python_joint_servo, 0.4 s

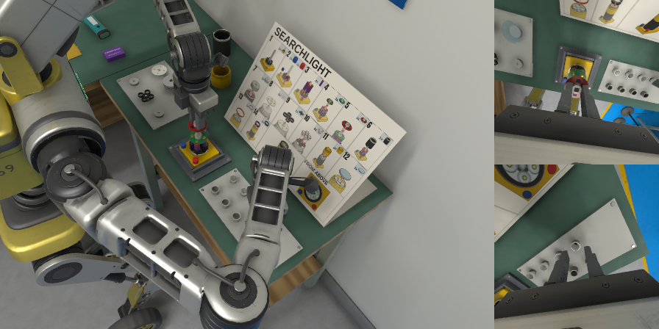R joints 94 70 -105 118 -95 79 -115, 373 -293 48, 0 0 -100, -28 -96 0, 30. L joints 102 8 -94 106 -79 85 -76, 326 -43 140, 0 0 -100, 12 -99 0, 17. Torso joints 357. Base. Camera 89 -610 860, 32 46 -83, 87 -49 6
right.servo_j([1.635, 1.213, -1.837, 2.066, -1.652, 1.375, -2.002])
right.gripper.move(0.030)
left.servo_j([1.783, 0.142, -1.642, 1.849, -1.378, 1.475, -1.334])
left.gripper.move(0.017)
torso.move(0.357)
base.move(0.000, 0.000, 0.000)

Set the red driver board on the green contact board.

left.servo_j([1.774, 0.140, -1.651, 1.850, -1.389, 1.467, -1.332])
left.gripper.move(0.012)
